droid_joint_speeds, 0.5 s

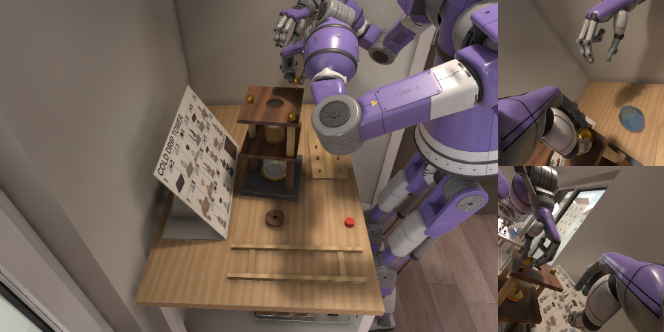R joints 14 37 29 110 99 -79 -47, 407 -294 361, 38 47 -80, 49 63 60, 34, tips 15 22 125, 23 71 126, 7 71 125, -10 40 66. L joints 77 10 -69 116 42 -93 53, 372 -122 335, 1 0 -100, -80 60 -1, 14, tips 15 -33 124, 23 -62 125, 6 -61 125, -10 -40 61. Torso joints 525. Base. Camera 425 774 827, 8 -73 -68, -100 -6 -5

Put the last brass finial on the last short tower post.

[0.00, 0.00, 0.00, 0.00, 0.00, 0.00, 0.00, 0.64, 0.000, 0.000, 0.000, 0.000, 0.000, 0.000, 0.000, 0.000, 0.000, 0.000, 0.000, 0.000, -0.02, 0.02, -0.02, 0.01, -0.03, 0.02, 0.00, 1.00, 0.000, 0.000, 0.000, 0.000, 0.000, 0.000, 0.000, 0.000, 0.000, 0.000, 0.000, 0.000, 0.000, 0.000, 0.000, 0.000]
